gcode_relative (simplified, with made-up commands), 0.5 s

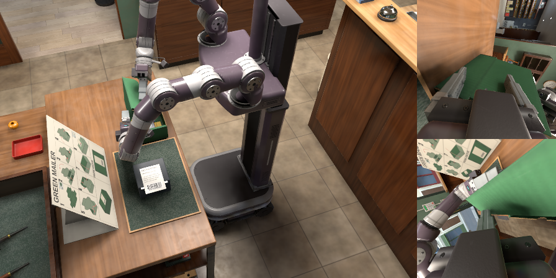R 425 17 201, 29 75 -60, -21 -56 -80, 0. L 510 34 90, -9 -94 -34, -10 -33 94, 88. Base. Camera 521 1119 1270, -20 -59 -78, -95 32 0

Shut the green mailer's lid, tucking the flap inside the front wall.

T1 G91 G1 X-30.9 Y-3.3 Z-31.5 A2.5 B-1.0 C-2.1 S0.0
T2 G91 G1 X-17.5 Y2.8 Z-0.7 A-0.8 B-11.6 C0.6 S91.5
